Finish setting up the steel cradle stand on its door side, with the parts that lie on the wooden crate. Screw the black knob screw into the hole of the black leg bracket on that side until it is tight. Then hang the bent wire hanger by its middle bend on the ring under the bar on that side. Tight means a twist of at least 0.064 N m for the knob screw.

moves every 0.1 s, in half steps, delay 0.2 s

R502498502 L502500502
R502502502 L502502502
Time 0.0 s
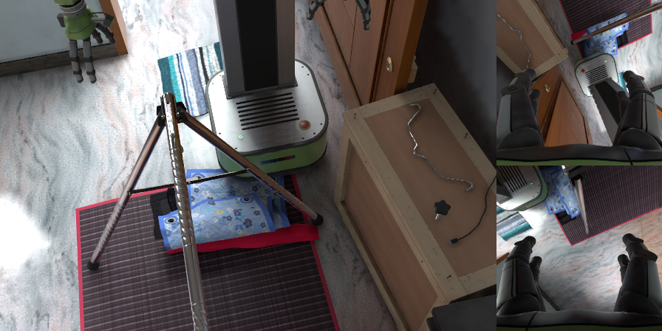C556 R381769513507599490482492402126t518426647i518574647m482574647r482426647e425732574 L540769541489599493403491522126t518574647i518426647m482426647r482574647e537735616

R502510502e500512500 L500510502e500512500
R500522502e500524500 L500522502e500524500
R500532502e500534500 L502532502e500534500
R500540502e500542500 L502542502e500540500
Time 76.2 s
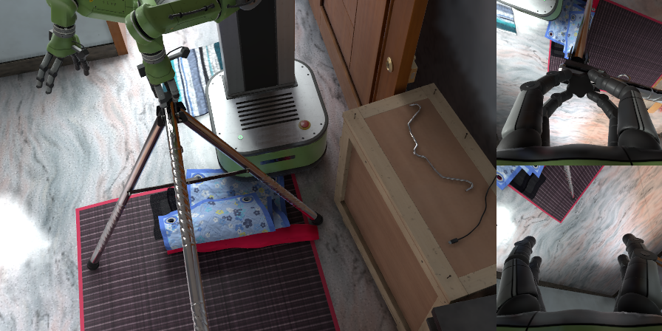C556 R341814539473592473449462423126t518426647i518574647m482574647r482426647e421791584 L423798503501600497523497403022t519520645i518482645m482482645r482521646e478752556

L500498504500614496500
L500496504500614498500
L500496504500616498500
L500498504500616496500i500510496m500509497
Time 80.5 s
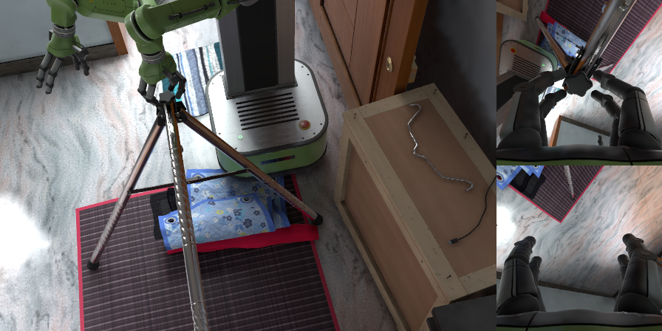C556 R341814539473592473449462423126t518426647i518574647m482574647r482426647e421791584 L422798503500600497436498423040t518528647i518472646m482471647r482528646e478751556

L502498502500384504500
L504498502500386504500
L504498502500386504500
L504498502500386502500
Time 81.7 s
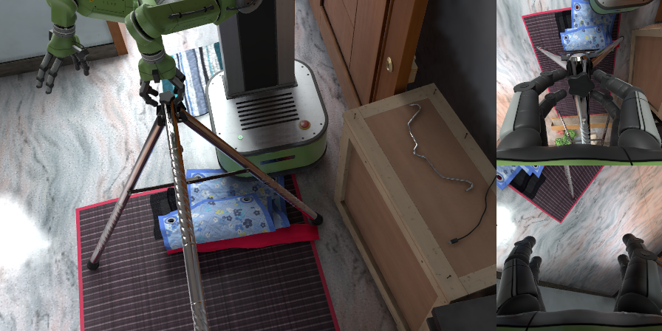C556 R341814539473592473449462423126t518426647i518574647m482574647r482426647e421791584 L422798503501600497596500528040t518528647i518472646m482471647r482528646e477755556

L504498502498386504500t500493500i500506501m500507500r500494501
L504498502498388504500t500489500i500511501m500512500r500489501
L502498504500452502500t500498500i500504500m500505500r500495500
L502498504500544500500t500495499i500507498m500507498r500494498
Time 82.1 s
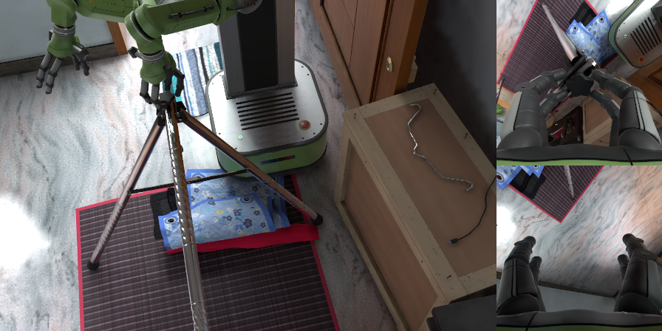C556 R341814539473592473449462423126t518426647i518574647m482574647r482426647e421791584 L422798503501600497543503590029t518522647i518477647m482477647r482524647e477756555

L502500502500600498500t500493497i500509496m500510496r500490496
L502500502500614496500t500491497i500511496m500512496r500488496
L502498502500614496500t500492497m500512496r500488496
L502498504500616496500r500488496
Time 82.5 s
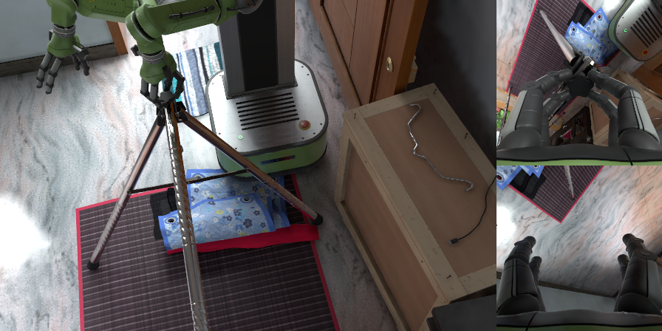C556 R341814539473592473449462423126t518426647i518574647m482574647r482426647e421791584 L422798503500600497576502565021t518519646i518482645m482481646r482521646e477756555

L502498504500616496500
L502496504500614496500
L502496504500616498500
L500498502500616498500
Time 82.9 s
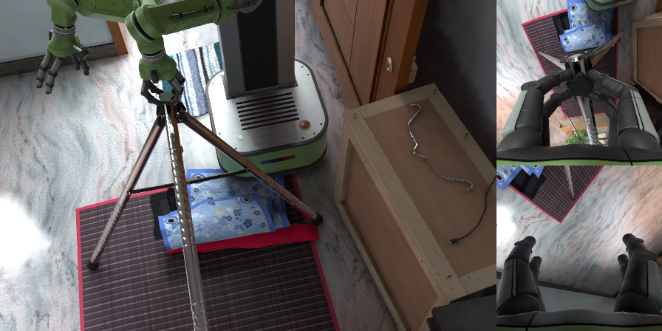C556 R341814539473592473449462423126t518426647i518574647m482574647r482426647e421791584 L422798503501600497599499485020t519519646i518483645m482481646r482521646e477755556

L500498502500616496500
L500496504500614496500
L500498504500616496500
L500498504500616496500
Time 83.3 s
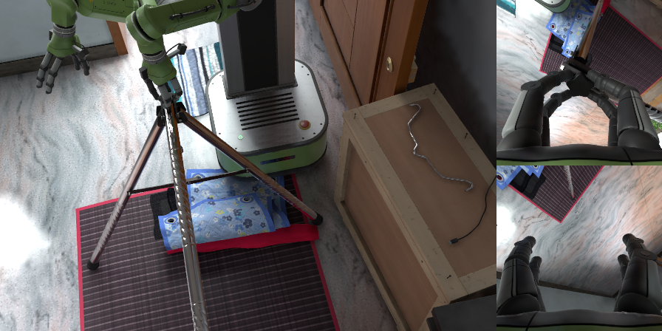C556 R341814539473592473449462423126t518426647i518574647m482574647r482426647e421791584 L423798503501600497554497416020t519519646i518483645m482482646r482521646e478754556

L498496504500616498500
L498496504500616498500
L498498504500616496500
L498498504500614496500
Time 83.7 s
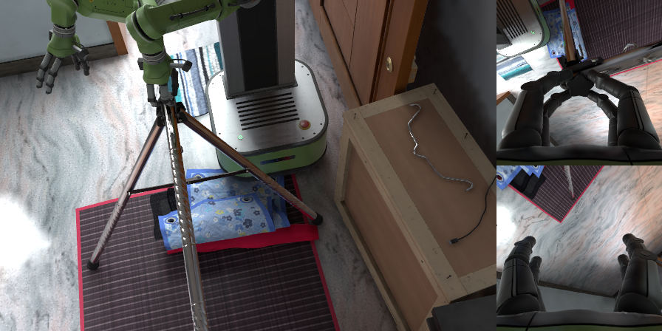C556 R341814539473592473449462422126t518426647i518574647m482574647r482426647e421791584 L423798503500600497462497407020t519519646i518482645m482481646r482520646e478751556

L498496504500614498500
L500496502500616498500
L500498502500616496500
L500496500500616496500
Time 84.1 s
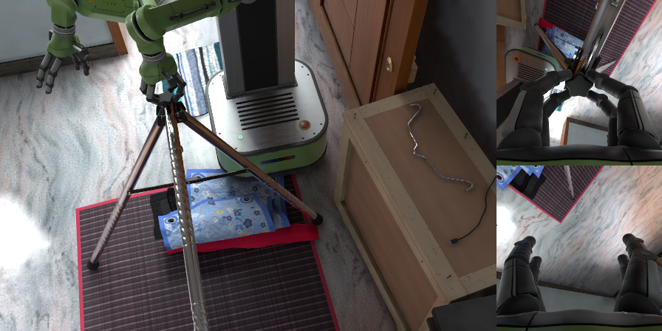C556 R341814539473592473449462423126t518426647i518574647m482574647r482426647e421791584 L423798503501600497406499467020t519518646i518482645m482480646r482519646e479747557

L500496500500616498500
L500496500500616498500
L502498500500614498500i501510496r501490497
L502498500500614496500
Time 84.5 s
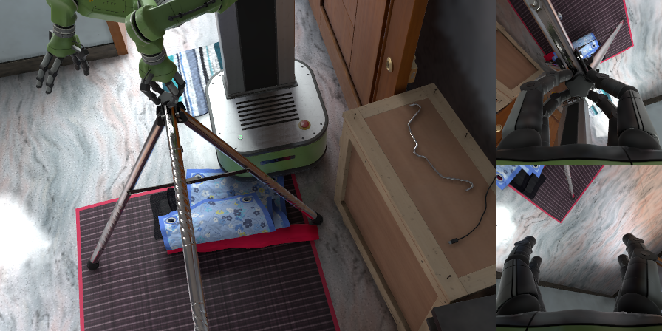C556 R341814539473592473449462423126t518426647i518574647m482574647r482426647e421791584 L423798502501600497413502550020t519518646i518482645m482480646r482519646e479742557

L502496500500602498500
L502496502500584498500
L502496502500574498500
L502496502500558498500
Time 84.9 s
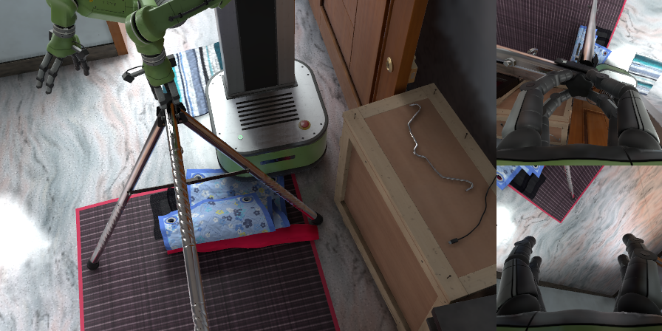C556 R341814538473592473449462422126t518426647i518574647m482574647r482426647e421791584 L423798502501600497469503595020t519518646i518482645m482480646r482520646e479737557

L502496502500530500500
Lt499497499i501506498m501508497r501494498
Li501506498m501508497r501494498
Li501506498m501508497r501494498
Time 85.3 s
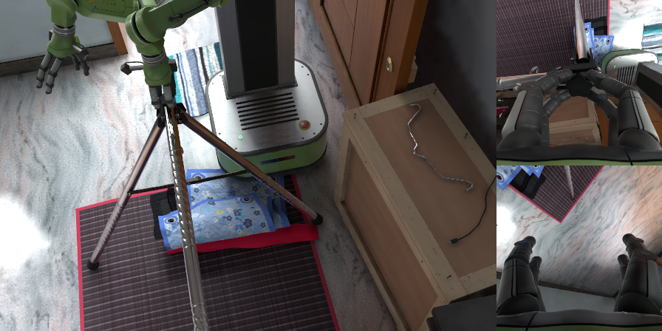C556 R341814539473592473449462422126t518426647i518574647m482574647r482426647e421791584 L423798501500600497496503600020t519518646i518482645m482481646r482520646e479736557

Li501505499m501508498r501493498
hold
L502496504
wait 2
Lt500498499i501503499m501504498r501496499
Lt500499500i500501500m500501500r500499500
Lt500501500i500499500m500499500r500501500
Lt500502500i500498500m500498500r500502500
Lt500502500i500498500m500498500r500502500
Lt500503500i500497500m500498500r500503500
Lt500508500i500491500m500492500r500508500
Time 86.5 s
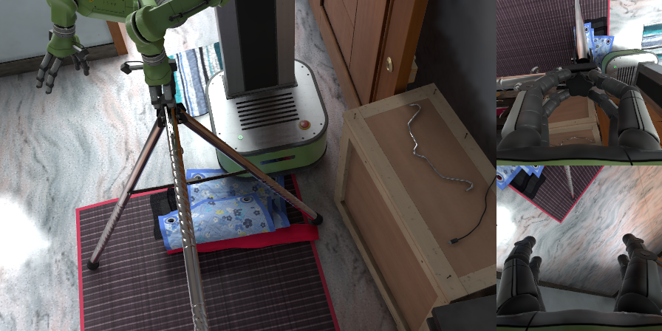C556 R341814539473592473449462423126t518426647i518574647m482574647r482426647e421791584 L422798502500600497496503600025t518521646i518480646m482478646r482523646e479736557

Lt500508500i500491500m500490500
Lt500506500m500493500
Lm500497500
L502498502500478500500i500498500
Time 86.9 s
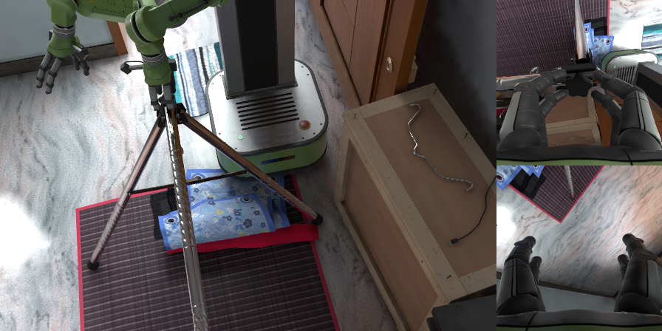C556 R341814539473592473449462423126t518426647i518574647m482574647r482426647e421791584 L422798502500600497496503600042t518529646i518471646m482469647r482530646e479736557

L502498502500434502500
L502498504500400504500
L504500504500386504500
L504498502500384504500
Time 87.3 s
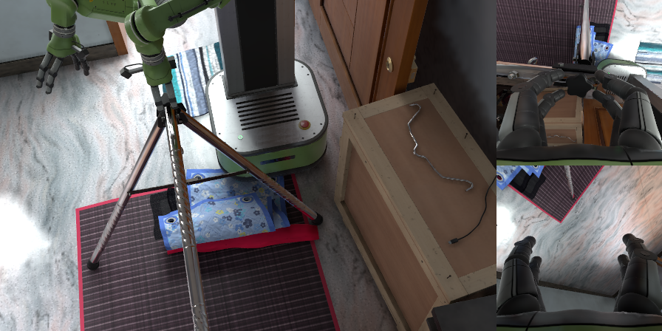C556 R341814539473592473449462422126t518426647i518574647m482574647r482426647e421791584 L422798502500600497455503589045t518530646i518469646m482469647r482531646e479739556

L502498502500386504500
L502500504500386502500
L502500504498384502500
L502498502498384504500
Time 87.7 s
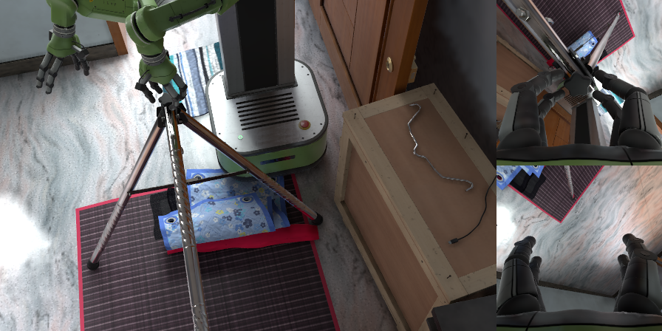C556 R341814539473592473449462423126t518426647i518574647m482574647r482426647e421791584 L422798501500600497407501536045t518530646i518469646m482469647r482531646e479743556

L502498502500386504500
L504498502500386504500
L502498504500386504500
L502498504500384504500
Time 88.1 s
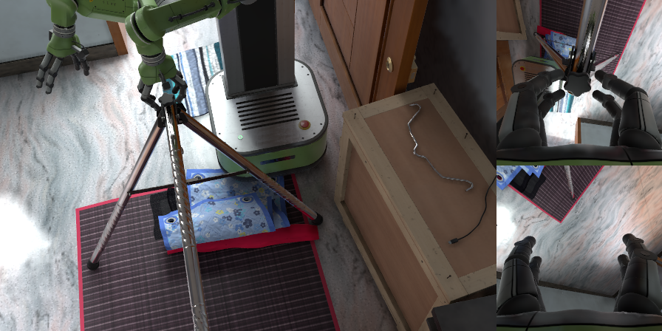C556 R341814539473592473449462423126t518426647i518574647m482574647r482426647e421791584 L422798501500600497417499444045t518530646i518469646m482469647r482531646e478749555

L502498504500384502500
L504498502500386502500
L504498502498386504500
L502498502498386504500
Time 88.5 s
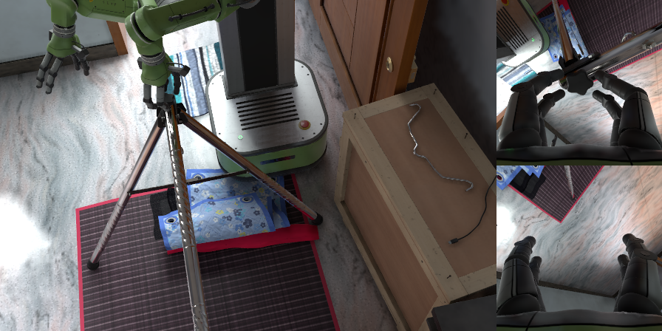C556 R341814539473592473449462423126t518426647i518574647m482574647r482426647e421791584 L422798502501600497488497401045t518530646i518469646m482469647r482531646e477751555

L502498504500386504500
L502496504500386504500
L504500504500384504500
L502498502500384504500
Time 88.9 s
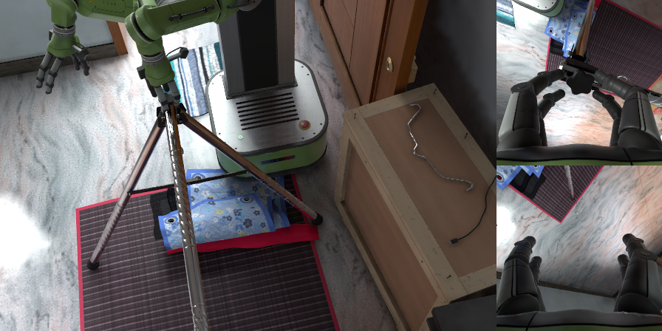C556 R341814539473592473449462423126t518426647i518574647m482574647r482426647e421791584 L422798502500600497558497418045t518530646i518469646m482469647r482531646e477753555

L504498502500386504500
L504498502500386504500
L504498502500384504500
L502496502500384504500
